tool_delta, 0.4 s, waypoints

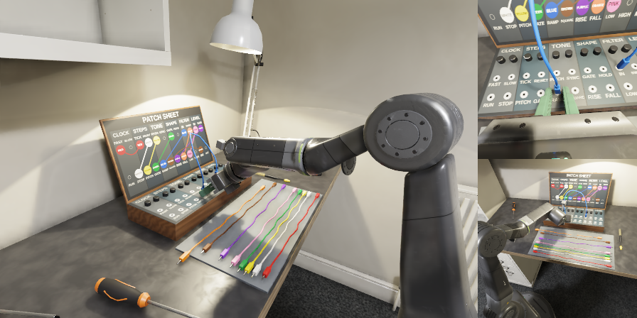R -84 366 716, -64 68 36, 49 0 87, 20. Camera 1183, 2 33 94, 100 -5 0

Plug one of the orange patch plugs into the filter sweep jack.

R496492450500492511497
